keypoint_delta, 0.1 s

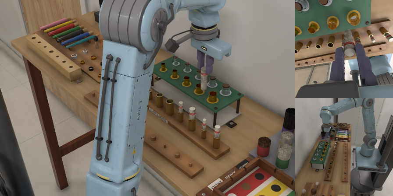R 116 586 918, 0 100 0, 62 0 -78, 18. Base. Camera 765, -3 60 80, 100 5 0

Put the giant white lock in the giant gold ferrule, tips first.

R520502496504500497498500504
